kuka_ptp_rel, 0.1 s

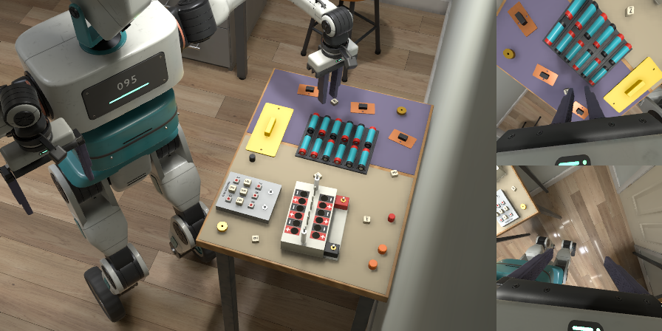R joints 128 63 -84 131 -49 107 -105, 259 -240 293, 0 0 -100, 0 -100 0, 128. L joints 115 116 -111 119 82 -97 0, 245 522 69, 0 -1 -100, -7 -100 1, 27. Torso joints 349. Base. Camera 1114 -363 1384, -49 35 -80, 59 80 -2

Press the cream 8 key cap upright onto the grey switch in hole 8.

R: PTP_REL {A1 -0.01, A2 0.03, A3 0.00, A4 0.07, A5 -0.01, A6 -0.04, A7 0.02}
L: PTP_REL {A1 0.12, A2 1.28, A3 0.10, A4 -1.49, A5 -0.65, A6 0.57, A7 -1.00}
